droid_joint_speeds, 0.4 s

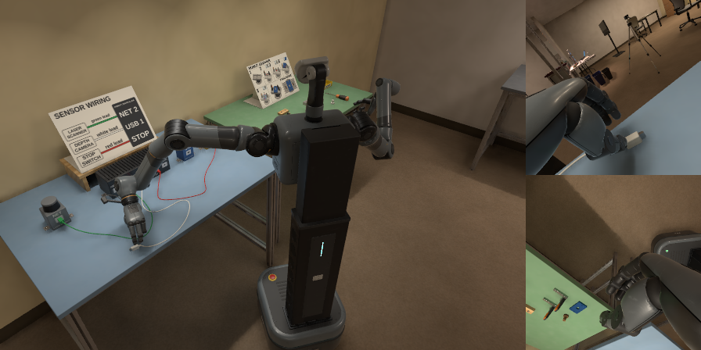R joints 15 39 33 102 71 -113 144, 540 -450 220, 67 69 -27, -27 -11 -96, 26, tips 17 25 124, 25 68 125, 6 68 125, -13 41 66. L joints -14 108 -57 78 113 -83 167, -12 731 53, -35 3 -94, 88 36 -31, 26, tips 17 -26 124, 25 -68 125, 6 -68 124, -13 -40 66. Torso joints 679. Base. Camera -1068 467 1091, 78 -19 -60, -23 -97 0

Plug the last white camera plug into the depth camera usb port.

[0.00, 0.00, 0.00, 0.01, 0.00, 0.00, 0.01, 0.73, 0.000, 0.000, 0.000, 0.000, 0.000, 0.000, 0.000, 0.000, 0.000, 0.000, 0.000, 0.000, 0.01, -0.08, 0.00, -0.10, -0.01, -0.05, 0.00, 0.73, 0.000, 0.000, 0.000, 0.000, 0.000, 0.000, 0.000, 0.000, 0.000, 0.000, 0.000, 0.000, 0.000, 0.000, 0.000, 0.000]
